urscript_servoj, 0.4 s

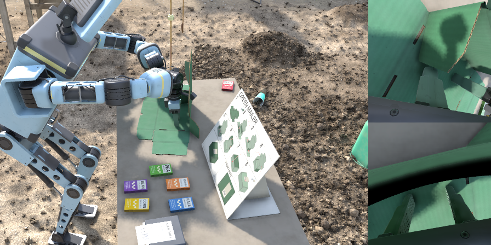R joints 131 7 -110 72 100 -72 59, 593 -13 815, 10 1 -100, 8 -100 0, 50. L joints 92 45 -66 116 54 -63 99, 558 113 827, 50 -43 -75, 33 -71 63, 0. Torso joints 324. Base. Camera 817 -1610 1948, -10 81 -58, 99 13 1
servoj([2.2861, 0.1189, -1.9236, 1.2590, 1.7373, -1.2541, 1.0269]) # right
rq_move(138) # right
servoj([1.6078, 0.7849, -1.1578, 2.0286, 0.9399, -1.0932, 1.7210]) # left
rq_move(255) # left
set_torso([0.324])
set_base([0.000, 0.000, 0.0000])

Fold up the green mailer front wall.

servoj([2.2601, 0.1086, -1.9390, 1.2468, 1.7212, -1.2284, 1.0304]) # right
servoj([1.7580, 0.7860, -1.2115, 2.0425, 1.2546, -1.2500, 1.1859]) # left
rq_move(254) # left
set_base([0.000, 0.000, -0.0003])
